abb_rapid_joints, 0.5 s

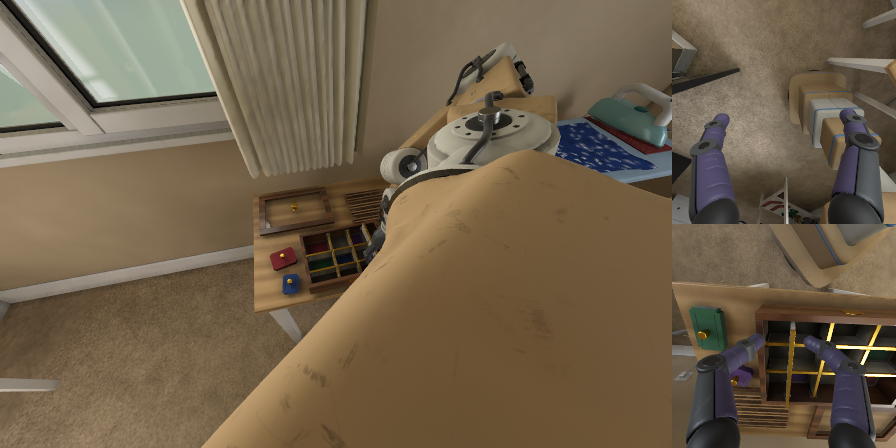R joints 70 88 -123 142 -50 -41 83, 103 -395 76, 0 -1 -100, 69 72 0, 47, tips 0 -32 146, 0 31 147. L joints 125 44 -107 122 -84 24 -105, 330 290 320, 0 0 -100, 0 -100 0, 126, tips 0 75 146, 0 -74 147. Torso joints 555. Base. Head -58 54. Camera 55 -63 655, 31 -50 -81, -85 -53 0
T_ROB_R: MoveAbsJ [69.8,87.9,-123.4,141.8,-50.1,-40.6,82.8], vmax, fine, tool0;
T_ROB_R: g_MoveTo 46.6;
T_ROB_R: Set_thumb [0.0,-31.7,146.3];
T_ROB_R: Set_index [0.0,31.5,146.7];
T_ROB_L: MoveAbsJ [124.7,44.4,-107.0,121.7,-83.8,24.2,-104.9], vmax, fine, tool0;
T_ROB_L: g_MoveTo 126.1;
T_ROB_L: Set_thumb [0.0,74.6,146.0];
T_ROB_L: Set_index [0.0,-74.0,146.6];
Set_torso [554.7];
Set_base [0.0,0.0,0.0];
Set_head [-58.0,53.7];

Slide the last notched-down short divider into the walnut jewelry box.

T_ROB_R: MoveAbsJ [70.5,85.0,-122.6,141.7,-52.4,-40.3,87.5], vmax, fine, tool0;
T_ROB_R: g_MoveTo 27.6;
T_ROB_R: Set_thumb [0.0,-20.8,146.3];
T_ROB_R: Set_index [0.0,22.2,146.7];
T_ROB_L: MoveAbsJ [124.7,44.4,-107.0,121.8,-83.8,24.2,-104.9], vmax, fine, tool0;
Set_head [-57.9,53.7];
